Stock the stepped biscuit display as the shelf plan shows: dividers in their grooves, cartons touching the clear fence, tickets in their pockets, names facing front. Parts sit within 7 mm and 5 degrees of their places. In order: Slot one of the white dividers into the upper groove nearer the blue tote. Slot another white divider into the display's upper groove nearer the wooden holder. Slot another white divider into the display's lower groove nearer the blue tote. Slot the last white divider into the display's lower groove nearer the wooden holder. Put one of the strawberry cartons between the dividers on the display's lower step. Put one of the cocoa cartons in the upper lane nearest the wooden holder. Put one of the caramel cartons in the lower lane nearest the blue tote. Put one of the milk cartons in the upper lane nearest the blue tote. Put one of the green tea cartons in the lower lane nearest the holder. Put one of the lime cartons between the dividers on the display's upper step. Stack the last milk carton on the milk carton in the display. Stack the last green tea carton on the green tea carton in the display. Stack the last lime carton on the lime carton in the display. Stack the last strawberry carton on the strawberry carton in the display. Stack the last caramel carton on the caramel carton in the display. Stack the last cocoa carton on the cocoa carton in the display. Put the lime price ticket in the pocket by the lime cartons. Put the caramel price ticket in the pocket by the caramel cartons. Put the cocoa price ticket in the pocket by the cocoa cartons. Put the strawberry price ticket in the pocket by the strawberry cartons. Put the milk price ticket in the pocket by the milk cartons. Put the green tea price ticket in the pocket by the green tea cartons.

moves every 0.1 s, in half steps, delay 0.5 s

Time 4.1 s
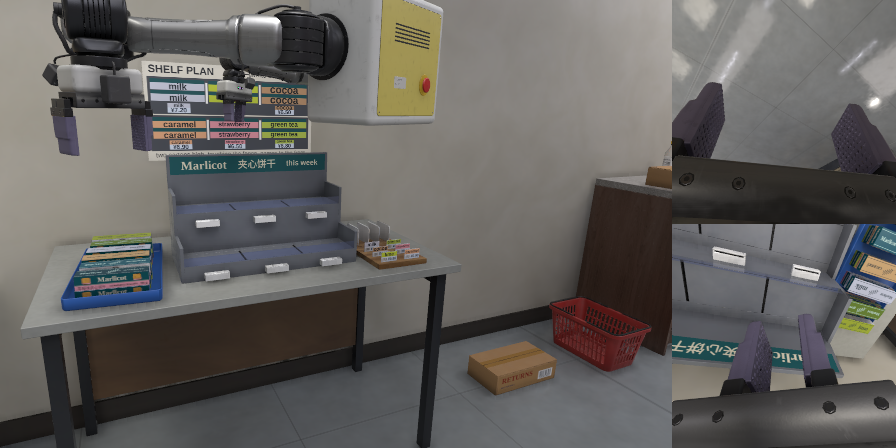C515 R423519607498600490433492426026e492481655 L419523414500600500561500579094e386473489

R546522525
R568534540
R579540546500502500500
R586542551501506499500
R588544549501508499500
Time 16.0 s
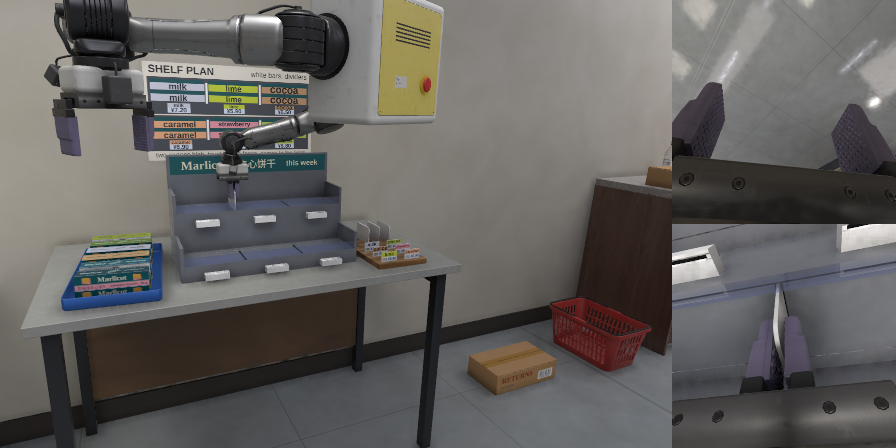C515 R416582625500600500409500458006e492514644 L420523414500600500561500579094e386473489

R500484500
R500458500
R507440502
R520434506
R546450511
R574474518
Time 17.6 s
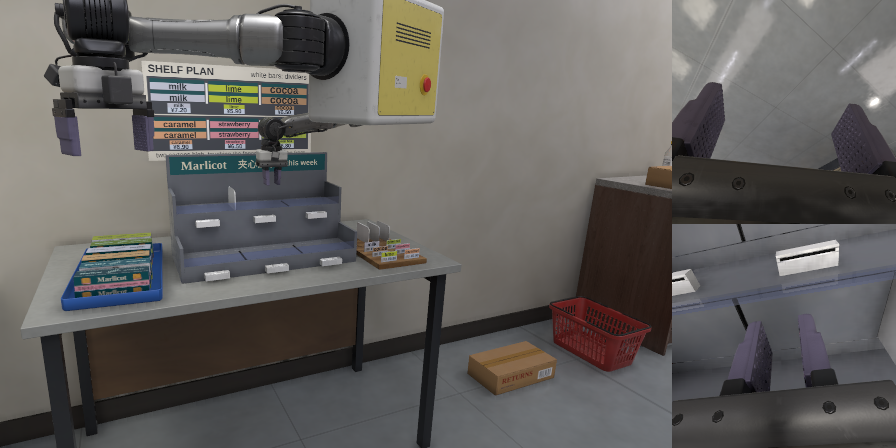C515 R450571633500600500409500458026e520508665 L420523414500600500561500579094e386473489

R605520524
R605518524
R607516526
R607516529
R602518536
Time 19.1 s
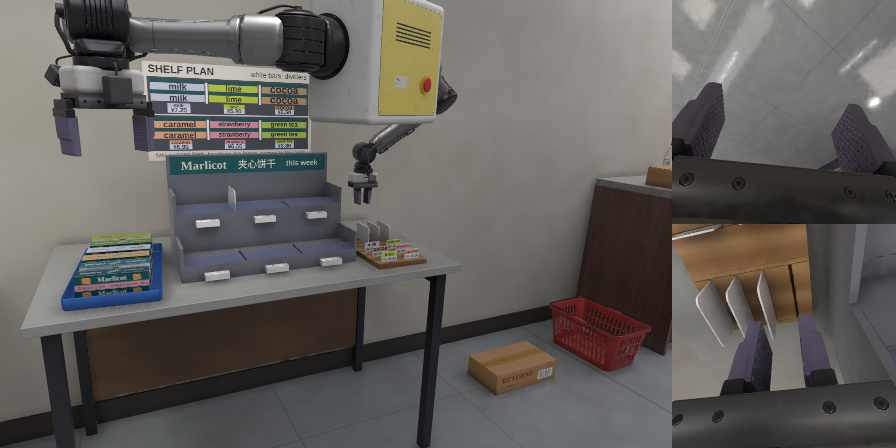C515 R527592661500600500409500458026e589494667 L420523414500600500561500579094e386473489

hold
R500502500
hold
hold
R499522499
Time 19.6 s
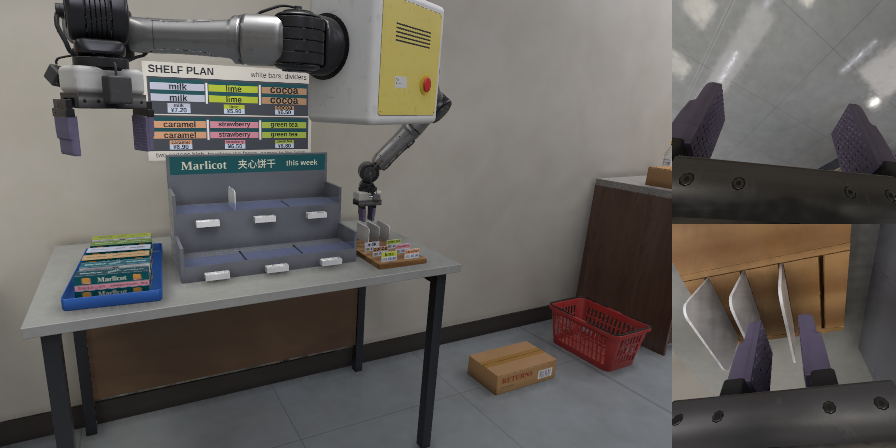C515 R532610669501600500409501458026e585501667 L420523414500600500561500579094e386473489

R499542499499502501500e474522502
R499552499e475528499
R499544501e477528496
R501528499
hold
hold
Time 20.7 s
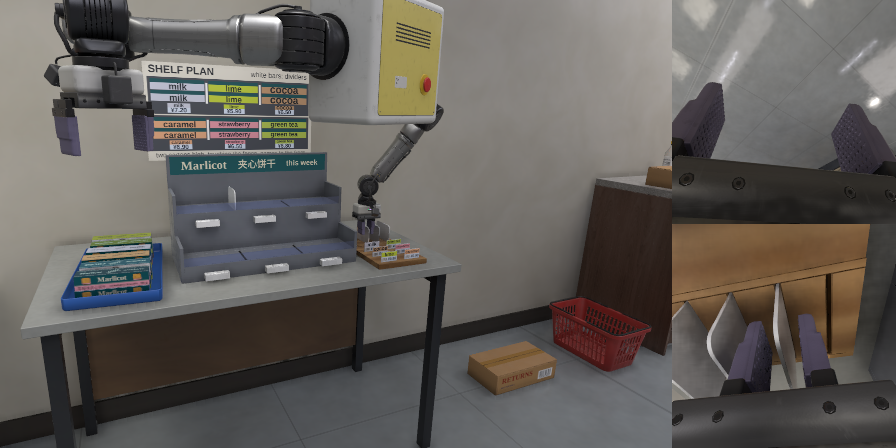C515 R531622669500600500409500459026e579509666 L420523414500600500561500579094e386473489

hold
hold
hold
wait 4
R500496500
R500480500
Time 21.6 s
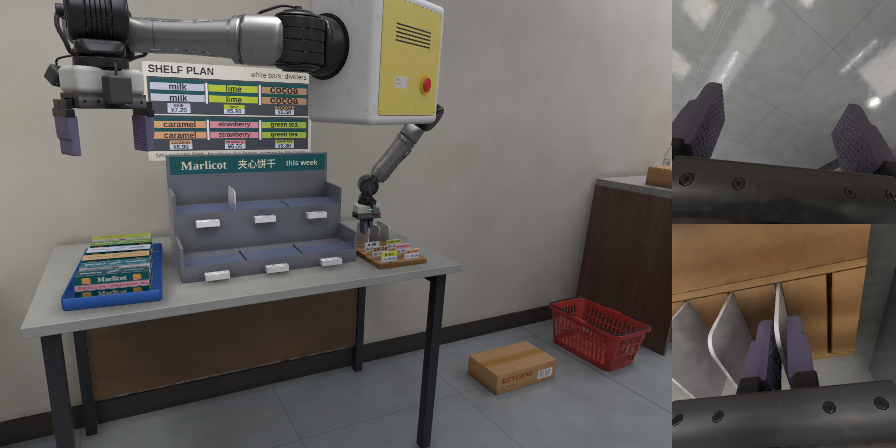C515 R531622669500600500409500459005e579509666 L420523414500600500561500579094e386473489

R499460501
R493434501
R487412501
R476400501
R470396501
R462396500
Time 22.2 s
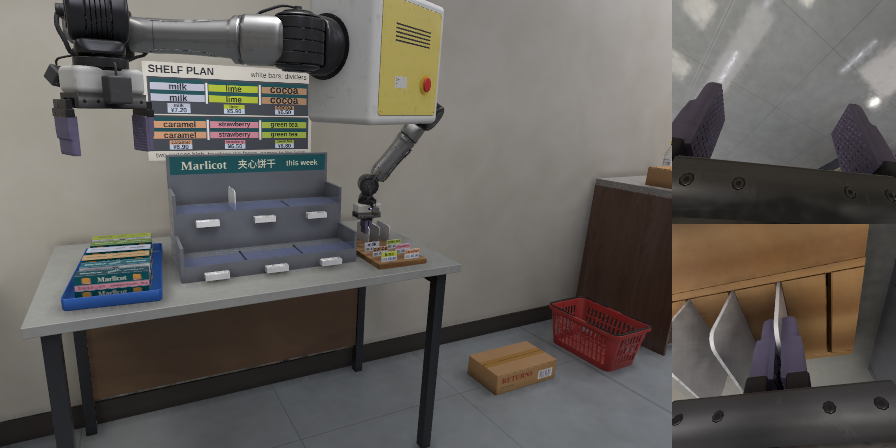C515 R531620669500600500409500459002e580508666 L420523414500600500561500579094e386473489

R459396500
R455396499
R452398499
R448400497
R442406494
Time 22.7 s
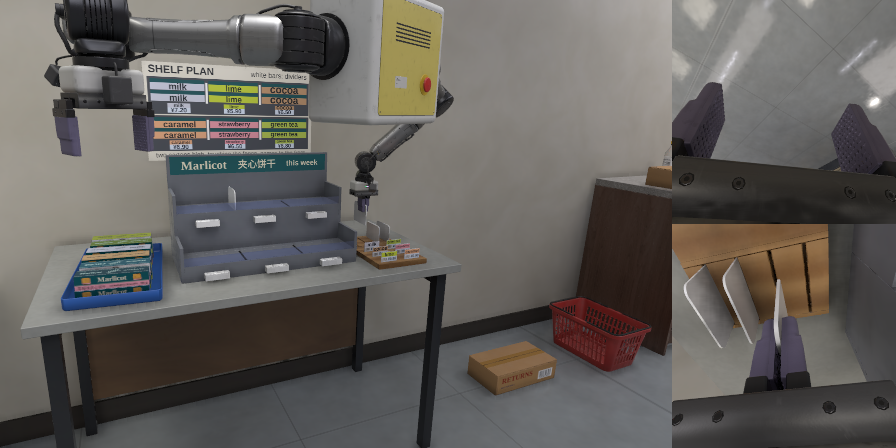C515 R527597669500600500409500459002e587496667 L420523414500600500561500579094e386473489

R431422485
R419444478e436504522
R406468467
R399486460
R398498453
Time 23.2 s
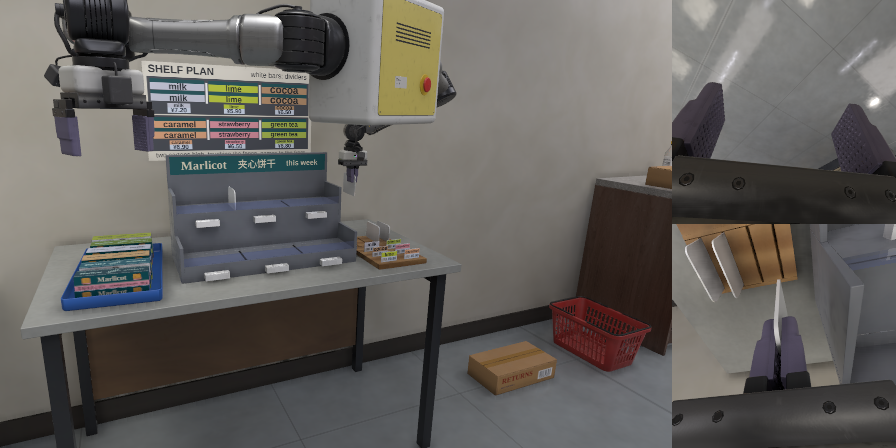C515 R515570669500600500409500459002e589488668 L420523414500600500561500579094e386473489

R398502450
R400504452
R401508453500498500500
R405518455
R415532459
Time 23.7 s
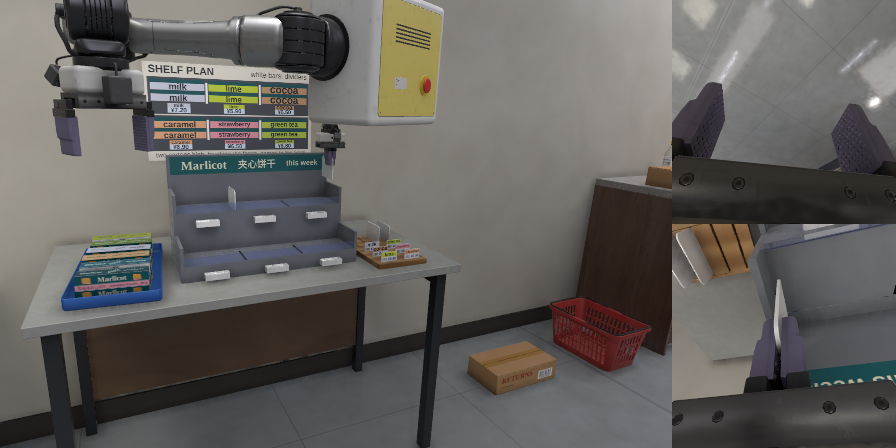C515 R493557662500600500409500459002e571491673 L420523414500600500561500579094e386474489

R441552473501500501500
R471564486
R492560497
R500544500
R500522500
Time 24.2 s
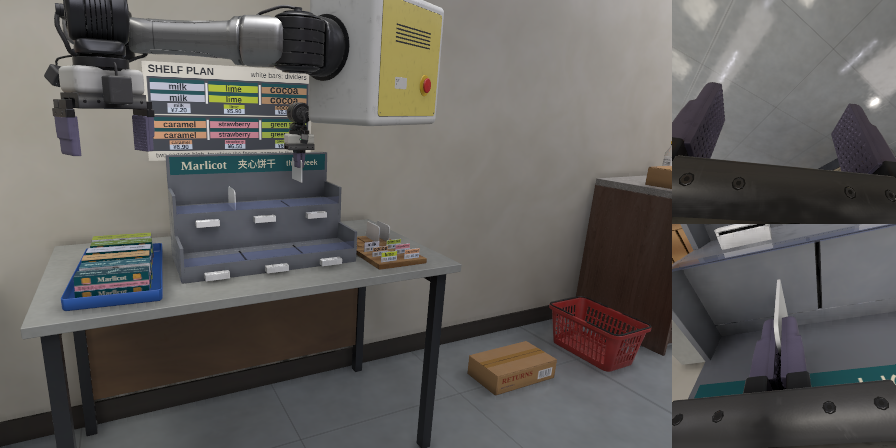C515 R466559650500600499409500458002e543498673 L420523414500600500561500579094e386474489

R500508500
hold
hold
hold
hold
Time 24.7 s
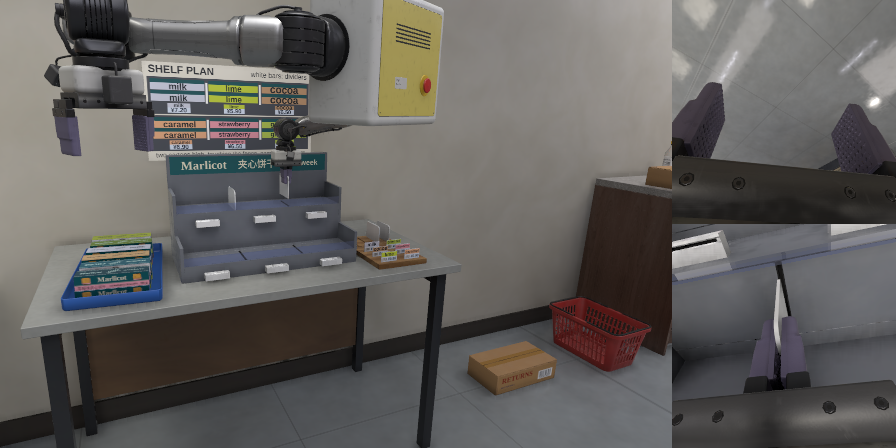C515 R458573646500600500409500458002e534506670 L420523414500600500561500579094e386474489

R504512496
R506522492
R506524492
R500518497
R500516500
R500516500
R500516500
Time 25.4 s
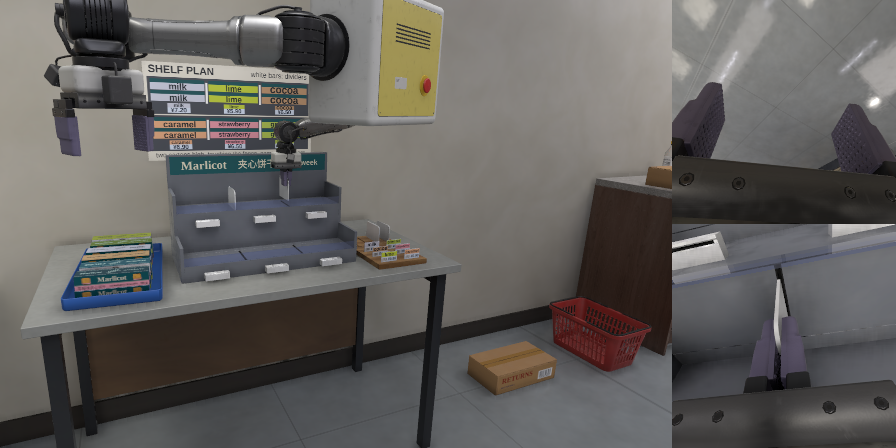C515 R458574646500600500409500458002e534507669 L420523414500600500561500579094e386474489

R500514500
R500510500
hold
hold
R500502500500500500510
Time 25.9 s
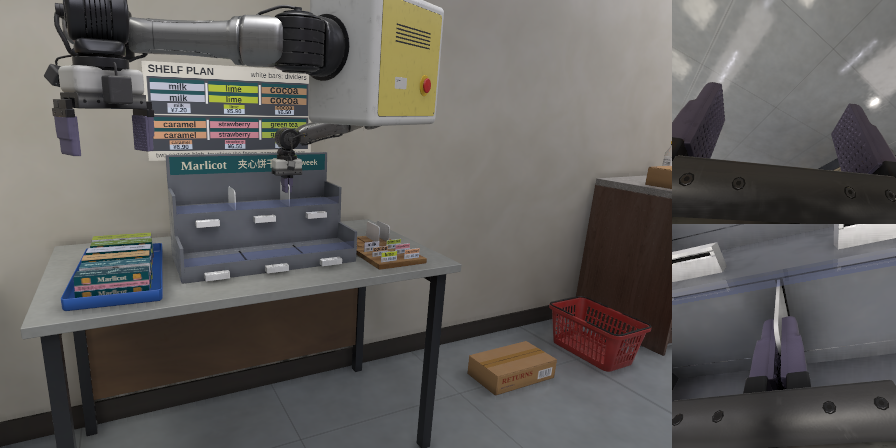C515 R459580645500600500409500458002e534510668 L420523414500600500561500579094e386474489

R500502500500500500506
hold
hold
hold
hold
hold
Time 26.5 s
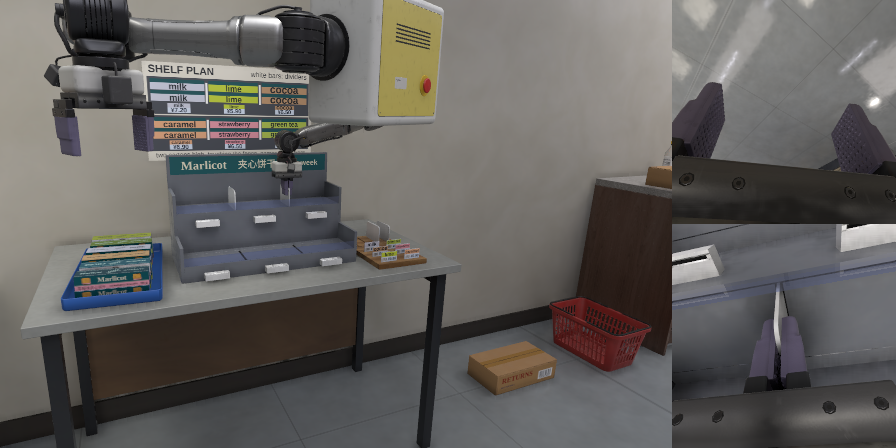C515 R459582645500600500409500458002e533511668 L420523414500600500561500579094e386474489

hold
R500500500500500500520
hold
hold
hold
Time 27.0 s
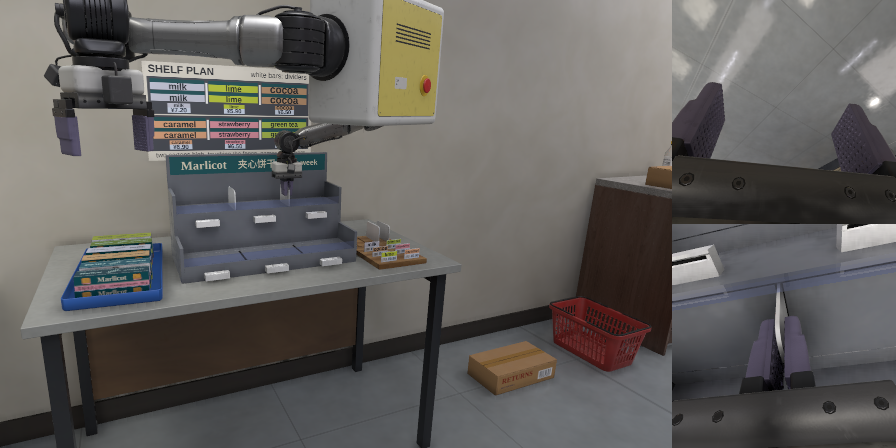C515 R459582645500600500409500458006e533511668 L420523414500600500561500579094e386474489

hold
hold
hold
hold
R500484500e498486504
R500458500
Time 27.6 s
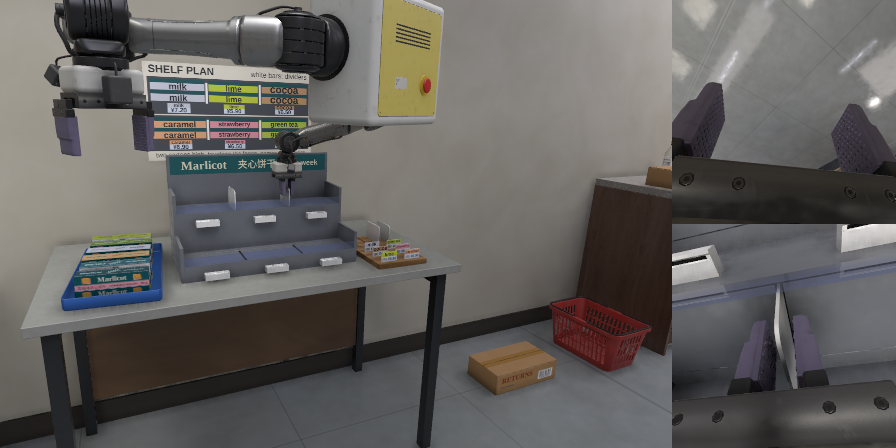C515 R459582645500600500409500458023e533511668 L420523414500600500561500579094e386474489

R506442500
R520440498
R544460497
R572492495
R592520493
R601536493
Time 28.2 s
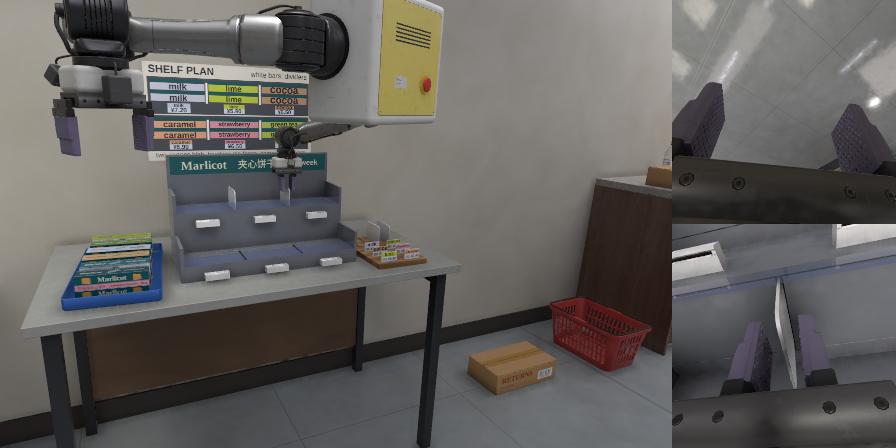C515 R459576645500600500409500458026e533508669 L420523414500600500561500579094e386473489

R601542496
R602542497
R603540502
R603538507
R601534520
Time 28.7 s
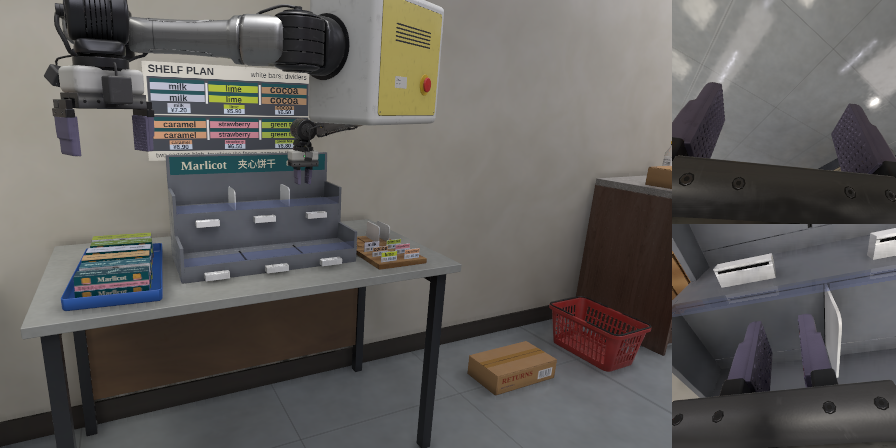C515 R475572643500600500409500458026e546504672 L420523414500600500561500579094e386473489

R599530533
R596526547
R593522555
R587522561
R580530568
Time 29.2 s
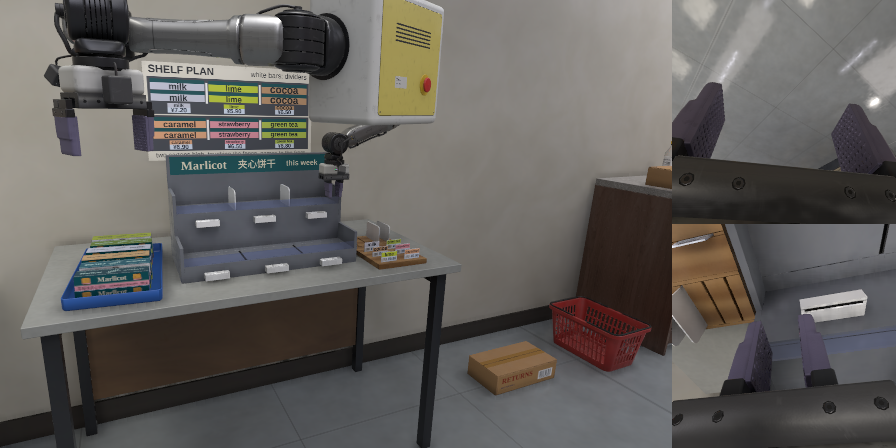C515 R502583644500600500409500458026e569503671 L420523414500600500561500579094e386473489

R569540573
R563550573
R550560562
R538570546
R519566526e473528506
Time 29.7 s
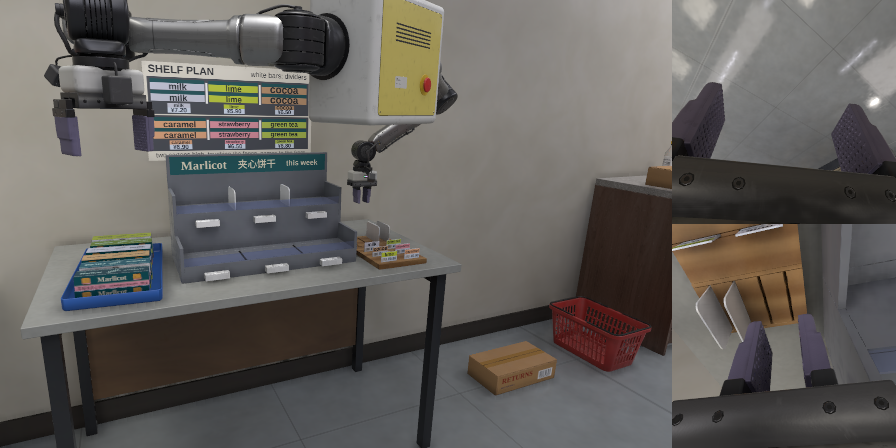C515 R527590657500600500409500458026e589494667 L420523414500600500561500579094e386473489

R507552510
R500530503
hold
R500502500
hold
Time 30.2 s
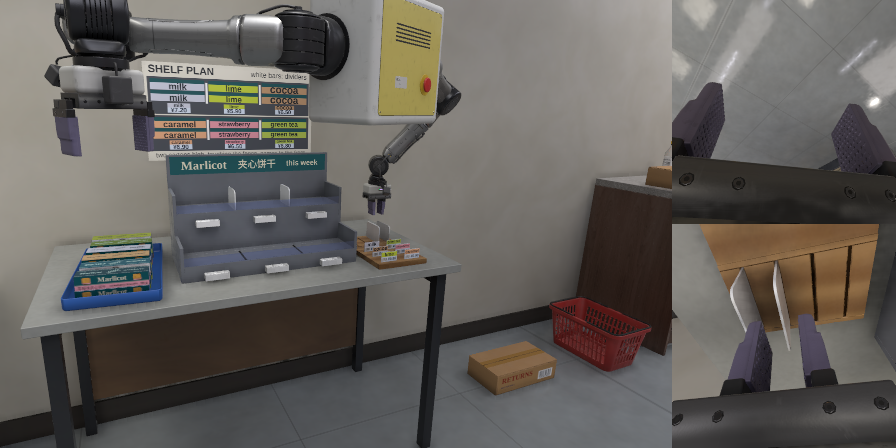C515 R541605673500600500409500458026e592494665 L420523414500600500561500579094e386473489

hold
R500522500
R499542501
R499552499
R497546500
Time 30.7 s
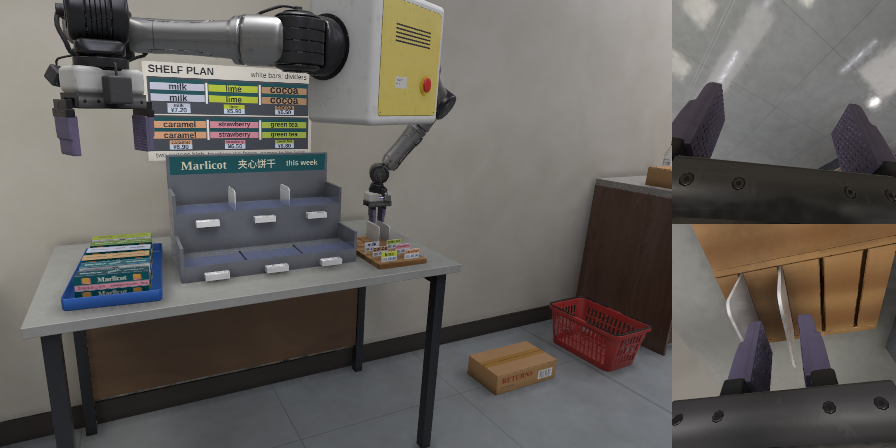C515 R541611674500600500409500458026e589498666 L420523414500600500561500579094e386473489

R500528500501500499500
hold
hold
hold
R500500500500500500474
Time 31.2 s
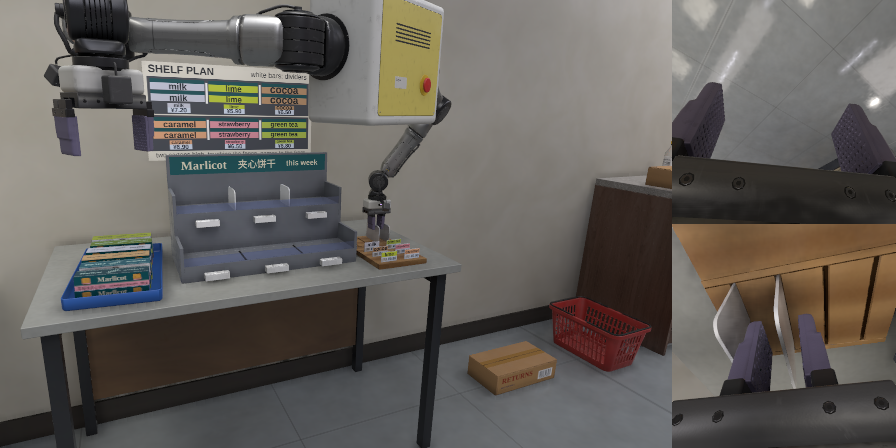C515 R541619674500600500409500458026e585503666 L420523414500600500561500579094e386473489

hold
hold
hold
hold
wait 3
R500496500
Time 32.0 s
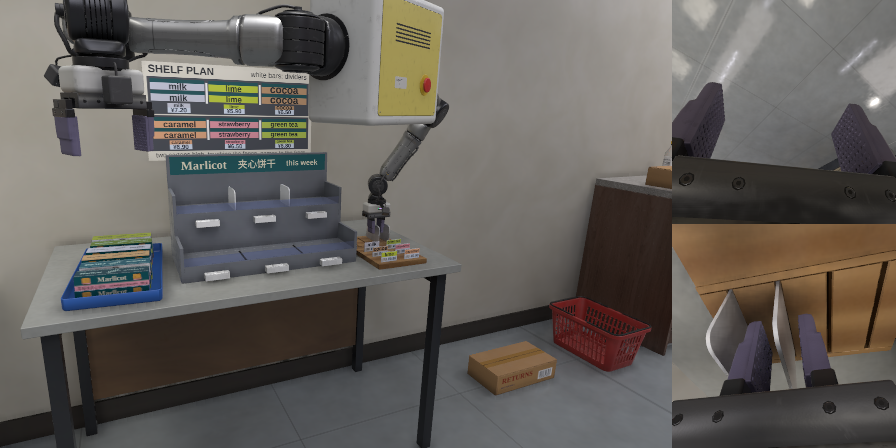C515 R541621674501600500409501458026e583506666 L420523414500600500561500579094e386473489

R500482500
R500462500
R495438489
R487422474
R475422450
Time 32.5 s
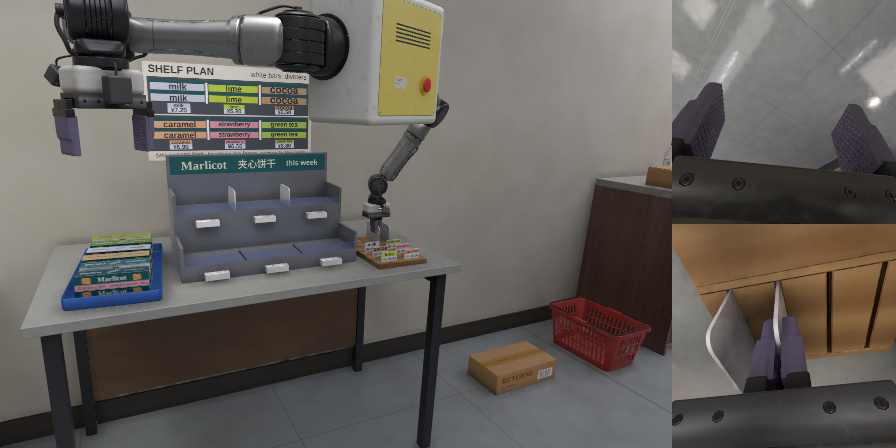C515 R541621674501600500409501458002e583506666 L420523414500600500561500579094e386473489

R464430432
R457438419
R454444417
R453448415
R449448416
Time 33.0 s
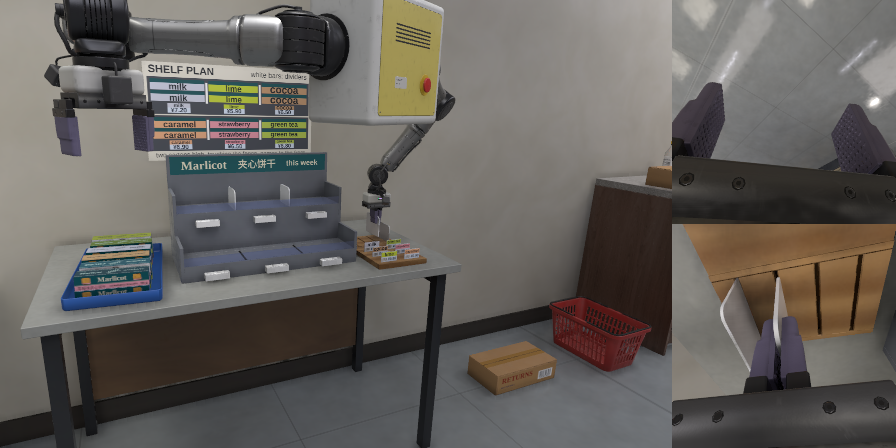C515 R540609671500600501409501458002e589498666 L420523414500600500561500579094e386473489

R443450419e463514513
R436452426
R423456438
R414462446
R407472453
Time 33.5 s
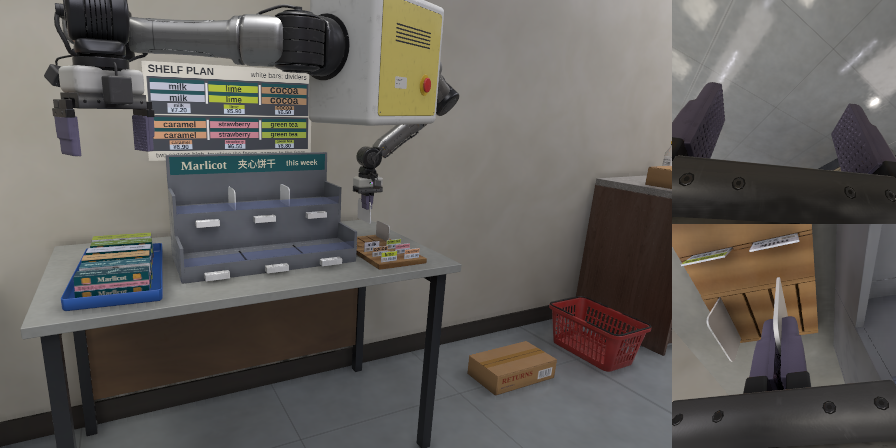C515 R529593651501600501409501458002e590495666 L420523414500600500561500579094e386473489

R402482455
R401492453
R401498453e388536492
R401502453
R400502454
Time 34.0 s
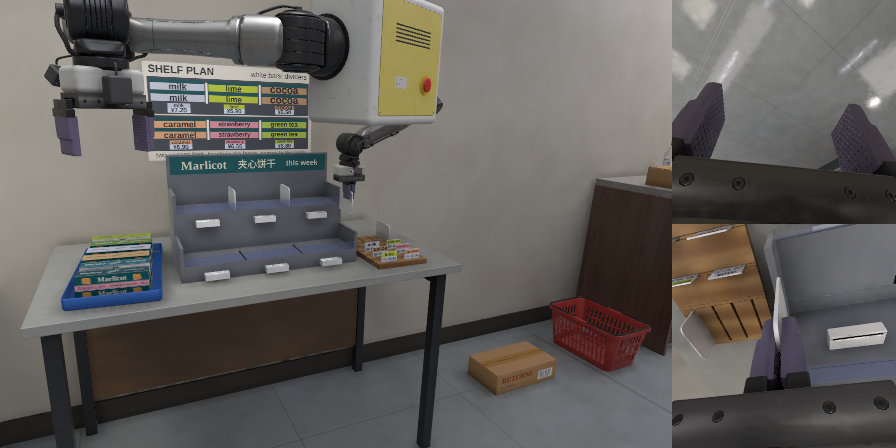C515 R510580633501600500409501458002e576502670 L420523414500600500561500579094e386473489

R400500452
R400498452
R401498453
R404498453
R402498452
